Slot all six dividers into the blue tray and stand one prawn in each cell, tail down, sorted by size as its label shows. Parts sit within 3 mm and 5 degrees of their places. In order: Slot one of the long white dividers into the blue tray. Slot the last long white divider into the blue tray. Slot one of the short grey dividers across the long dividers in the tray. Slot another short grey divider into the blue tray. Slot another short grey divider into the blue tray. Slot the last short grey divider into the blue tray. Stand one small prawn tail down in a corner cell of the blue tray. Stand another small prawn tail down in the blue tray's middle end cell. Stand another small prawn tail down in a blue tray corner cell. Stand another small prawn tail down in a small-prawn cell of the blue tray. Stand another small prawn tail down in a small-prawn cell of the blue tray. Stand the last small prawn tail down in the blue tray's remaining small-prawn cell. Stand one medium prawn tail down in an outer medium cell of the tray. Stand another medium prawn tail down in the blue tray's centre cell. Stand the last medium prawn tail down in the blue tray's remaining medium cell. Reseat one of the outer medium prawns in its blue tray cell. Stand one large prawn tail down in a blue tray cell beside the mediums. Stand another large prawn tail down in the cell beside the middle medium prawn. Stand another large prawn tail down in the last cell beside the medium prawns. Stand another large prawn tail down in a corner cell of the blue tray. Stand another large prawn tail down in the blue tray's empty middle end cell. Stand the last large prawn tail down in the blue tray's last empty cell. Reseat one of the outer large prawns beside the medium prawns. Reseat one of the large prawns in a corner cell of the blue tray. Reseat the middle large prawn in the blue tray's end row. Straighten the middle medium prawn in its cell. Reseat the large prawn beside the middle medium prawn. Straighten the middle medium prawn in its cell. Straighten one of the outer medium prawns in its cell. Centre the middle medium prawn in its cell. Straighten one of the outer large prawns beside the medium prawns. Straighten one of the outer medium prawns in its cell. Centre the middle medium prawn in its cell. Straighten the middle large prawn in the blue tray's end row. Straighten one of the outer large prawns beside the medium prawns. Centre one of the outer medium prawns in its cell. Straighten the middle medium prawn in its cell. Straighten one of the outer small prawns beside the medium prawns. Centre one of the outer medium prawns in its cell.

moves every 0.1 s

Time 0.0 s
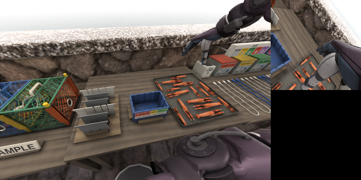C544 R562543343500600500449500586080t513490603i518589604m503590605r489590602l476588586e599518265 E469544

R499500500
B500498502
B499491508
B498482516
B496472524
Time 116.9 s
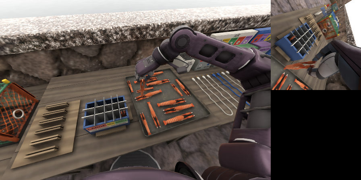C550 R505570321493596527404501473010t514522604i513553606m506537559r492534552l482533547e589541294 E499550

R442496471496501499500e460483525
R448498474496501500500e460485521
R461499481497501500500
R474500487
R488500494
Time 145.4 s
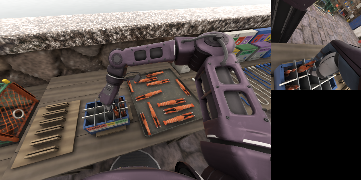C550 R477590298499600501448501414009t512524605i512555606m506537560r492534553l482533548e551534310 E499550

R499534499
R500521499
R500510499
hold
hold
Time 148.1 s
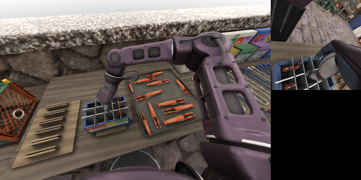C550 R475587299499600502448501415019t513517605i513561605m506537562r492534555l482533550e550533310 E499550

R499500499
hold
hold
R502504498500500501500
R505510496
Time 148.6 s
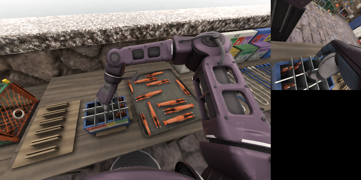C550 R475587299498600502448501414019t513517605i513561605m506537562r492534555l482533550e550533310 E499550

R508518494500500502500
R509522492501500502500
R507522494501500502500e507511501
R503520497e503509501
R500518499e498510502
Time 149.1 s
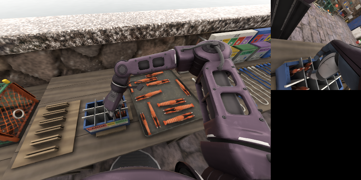C550 R479597297495600503448500415019t513517605i513561605m506537562r492534556l482533550e554538311 E499550

R499515499e498509502
Re499504501
R499503499
hold
Rt500506499i500496500
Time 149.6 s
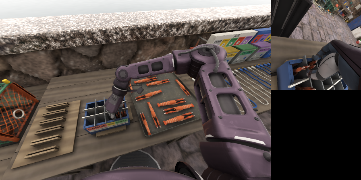C550 R479601297495600503448500415019t513517605i513561605m506537562r492534556l482533550e554540311 E499550

hold
Rt500505500i500496500
Rt500503500i500496500
Rt500503500i500496500
Rt500504500i500496500
Rt500501500i500498500
Rt500502499m500500499r500500499l500500499
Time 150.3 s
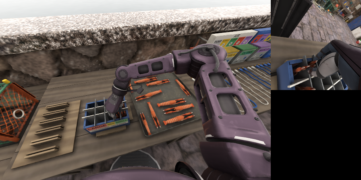C550 R479601297495600503448500415010t513524605i512555606m506537562r492534556l482533550e554540311 E499550

Rt500504499i501496499m500500498r500500498l500500498
hold
Rm500500498r500501498
hold
Rl500500499
hold
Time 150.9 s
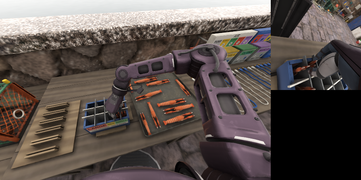C550 R479601297495600503448500415009t513524604i513555605m506537559r492535553l482533548e554540311 E499550

R499498500499500499500
R497494501498500498500
R495487501498499497500
R495478501498499497500
R496470501499500497500e495482497
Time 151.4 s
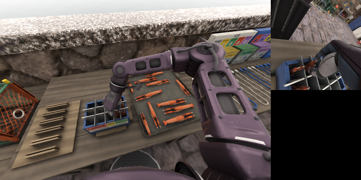C550 R478596298499600500449500414009t513524604i513555605m506537559r492535553l482533547e552539311 E499550

R498463500e498477495
R499460499e501477494
R499459499e502479494
R499465499e501483495
R499474499e500487496
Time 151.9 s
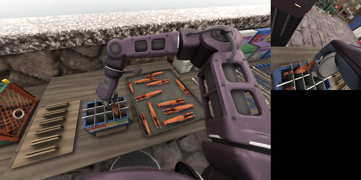C550 R478578298500600500448500414009t513524604i513555605m506537559r492535553l482533547e552528309 E499550

R499485499e501492497
R500493500
hold
R499500499
hold
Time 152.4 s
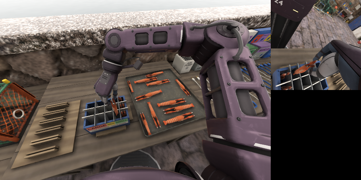C550 R478574298500600500448500414009t513524604i513555605m506537559r492535553l482533547e552526308 E499550

hold
Rt502504499
R499503499
R499509499
R499518499
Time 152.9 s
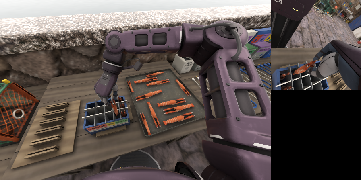C550 R478575298500600500448500414009t514524604i513555605m506537559r492535553l482533547e552527308 E499550

R500528500500500501500t499503499i500496499
R500536500e502518505
R500540500500500501500e500519505
R500538499
R499535499500500501500
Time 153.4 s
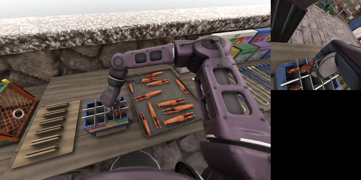C550 R478592298499600500449499414009t513524604i513555605m506537559r492535553l482533547e552536311 E499550

R499528499
R499519499
R500509499
hold
hold
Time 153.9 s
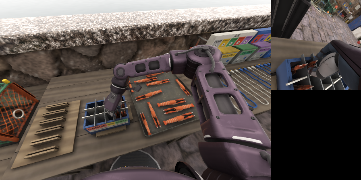C550 R478601298498600500448499414009t513524604i513555605m506537559r492535553l482533547e552541312 E499550

hold
R499500499t500502500i500498500
Rt501500500i500499500
Rt500498500i500502500
Rt500496500i500504500
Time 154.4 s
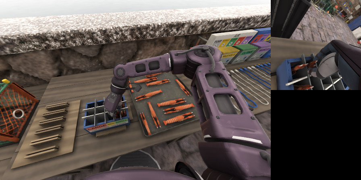C550 R478601298498600500448499414011t513522604i513555606m506537559r492535553l482533547e552541312 E499550

Rt500495500i500505500
Rt500497500i500504500m500500501r500500501l500500501
Rm500500502
Rt499499500r500500502l500500501
R499496499m500500502l500500501
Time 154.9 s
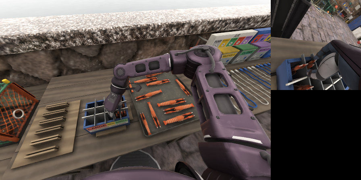C550 R478601298498600500448499414017t513518604i513561606m506537561r492535554l482533548e552541312 E499550

R499489499l501500501
R498481500r500499501l501500501e500487498
R497473501e499482497
R495471502l500500501
R493475502
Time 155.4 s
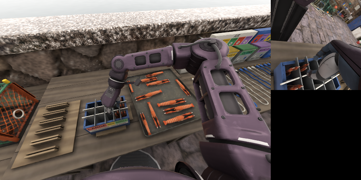C550 R477591299498600500448499414018t512518604i513561606m506537562r492534555l482533550e551536311 E499550

R494485501
R496493501
hold
hold
hold
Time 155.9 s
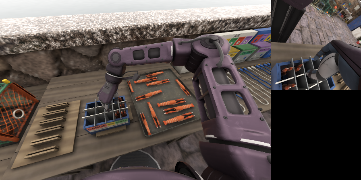C550 R476587299498600500448499414018t512518604i513561606m506537562r492534555l482533550e550534310 E499550

hold
hold
hold
hold
hold
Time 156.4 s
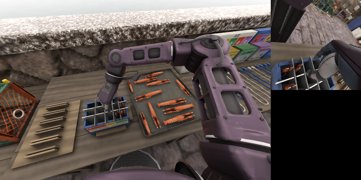C550 R476587299498600500448499414018t512518604i513561606m506537562r492534555l482533550e550534310 E499550

hold
hold
R507501501500504500500t500505500i500494500
R516502503500510500500
R533504508500519499500t500505500i500494500e543493489
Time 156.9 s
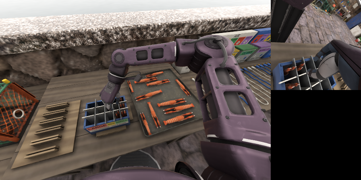C550 R479588300498600500444499417013t512521604i513556606m506537562r492534555l482533550e555534310 E499550

R547505512500527499500t500504500i500496500e557491481
R556507515500532499500t500502500i500498500
R557511514500533499500t500502499i500496499m499500499r500500499l500500499
R547528512500527499500t500502500i500499500m499500500r499500500l501500500e548509475
R532545508500520499500i500497499m500500499r500500499l500500499e530517485
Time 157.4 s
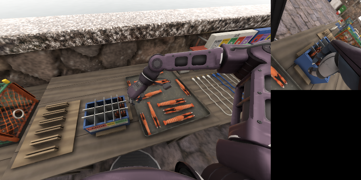C550 R503594307499600500411499454006t513525604i513551605m505537562r492534555l482533550e582534298 E499550

R519556505500513499500i500498499m500500499l500500499e513523496
R513555504500509499500i500501500m500500501r500500501l500500501
R510543503500505499500r500500501l500500501
R506528501500503500500
R502514500
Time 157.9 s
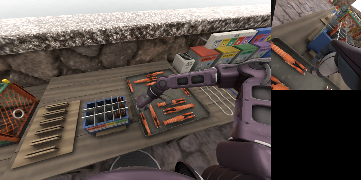C550 R511617309500600499405500468005t513526604i513552605m505537562r492534555l482533550e587544297 E499550

hold
R499500499501500499500
R499499499
hold
hold
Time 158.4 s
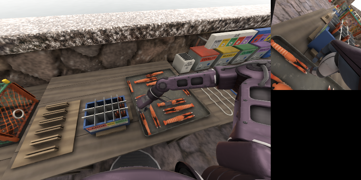C550 R511618309500600500405500469005t513526605i513552605m505537563r492534555l482533550e587545297 E499550

R503505499
R506512498500501500500
R508519497
R508521496500501500500e503511498
R505519497500501500500e502509499
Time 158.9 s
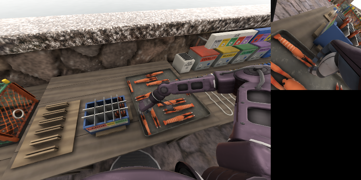C550 R514625308500600500405500470005t513526605i513552605m505537563r492534555l482533550e589548296 E499550

R502514499500501500500e499506501
R502507500500505500500e501502499
R505502501500509500500e507502494
R507500501500511500500e512504490
R506499501500510500500
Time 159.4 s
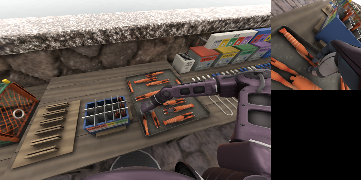C550 R517628308500600500402500481005t513526605i513552605m505537563r492534555l482533550e591551294 E499550

R503495500500507500500e511503491
R500490500t500494500i500507500e506502494
R495489500t500493500e502501498
R491491501
R489493501
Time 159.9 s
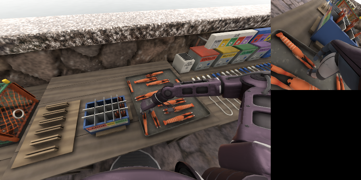C550 R515624309500600500401500485015t513520605i513559605m505537563r492534555l482533550e593551293 E499550

R490494501
R493496500
hold
hold
hold
R500501499500503500500
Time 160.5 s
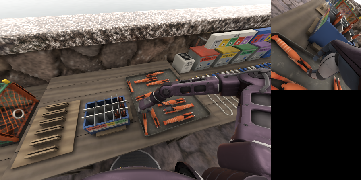C550 R513623309500600500401500485016t513519604i513559605m505537563r492534555l482533550e591550294 E499550

R500503500500506500500
R501507500501507500500
R501512500500507500500
R501514499500505500500e502510499
R500513500
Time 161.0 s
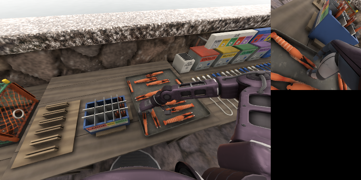C550 R514628309500600500400500496016t513519604i513559605m505537563r492534555l482533550e592551294 E499550

R500508500e502510498
hold
hold
Rt500506500i500496500
hold
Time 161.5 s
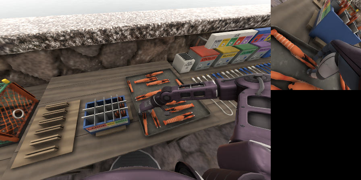C550 R514629309500600500400500496013t513522605i513557605m505537563r492534555l482533550e592554293 E499550

Ri500496500
Rt500505500i500496500
Rt500502499i500498499
Rt500503499i500497499m500500498r500500499l500500499
Rt500504499i500496499r500500498l500500498
Rm500500497
Rr500501498
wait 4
R499500500
hold
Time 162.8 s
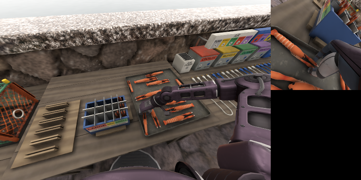C550 R514629310500600500400500496009t513524605i513555605m505537559r492534553l482533548e592553293 E499550

hold
hold
R499493499
R499484499
R499472497
R499463494
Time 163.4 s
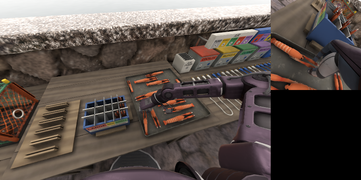C550 R514621309500600500400500496009t513524605i513555605m505537559r492534553l482533548e593551292 E499550

R499456491
R499451488e509474488
R499448484e509472486
R499445483e509472484
R498442487e507475485
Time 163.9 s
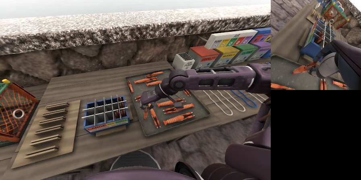C550 R514597303500600500400500496009t512524605i513555605m505537559r492534553l482533548e598539286 E499550

R497438494501498500500e502474488
R494436499502496500500
R489438501502493500500
R477446503502485500500
R465457505502476501500
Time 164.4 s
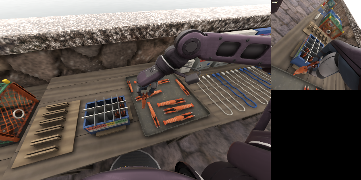C550 R508567303499600504402500481009t512524605i513555605m505537559r492534553l482533548e595526285 E499550

R455475507502470501500e453489537
R450490508502467501500e446497540
R449498507502465501500e440503539
R450500507501465501500e437508535
R454501506501468501500e439509527
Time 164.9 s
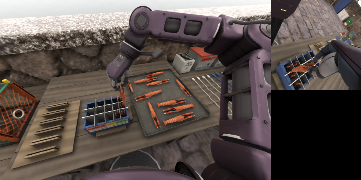C550 R485563306495600504428500431009t512524605i513555605m505537559r492534553l482533548e568525303 E499550

R459501505501473501500e444508519
R470500503501480501500
R481500502501487501500
R491500500
R497500499501498500500
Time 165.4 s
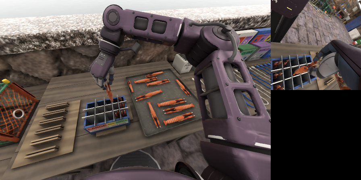C550 R474563308493600504448499414009t512524605i513555605m505537559r492534553l482533548e549528309 E499550

hold
hold
hold
R500505500
R501511500500500501500
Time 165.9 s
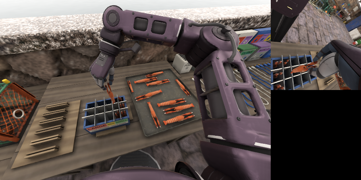C550 R474564308493600504448500414009t512524605i513555605m505537559r492534553l482533548e549528309 E499550

R501520500500500502500
R502526500500500503500
R502524499e508512502
R501517499
R499508499
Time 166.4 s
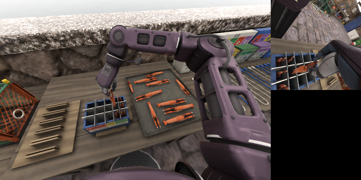C550 R475574308490599504449498414009t512524605i513555605m505537559r492534553l482533548e552534310 E499550

hold
hold
hold
hold
hold
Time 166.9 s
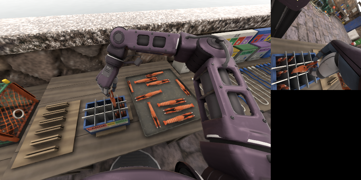C550 R475575308490599504449498414009t512524605i513555605m505537559r492534553l482533548e552534310 E499550

R499499498
hold
hold
R499499499
hold
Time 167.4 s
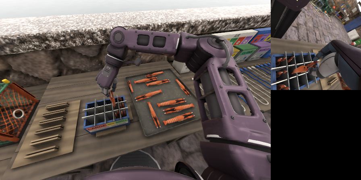C550 R475574308490599504448498414009t512524605i513555605m505537559r492534553l482533548e552534310 E499550

hold
R499509499
R499520499499500499500
R499533499498500498500
R499542500498500497500e496520504
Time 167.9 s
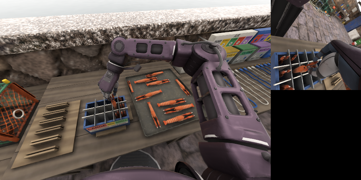C550 R475583308491600502448498414009t512524605i513555605m505537559r492534553l482533548e552539311 E499550

R499547500499500496500e493521504
R499545499499500496500e494521503
R499533498e496516502
R499521499
R499509499
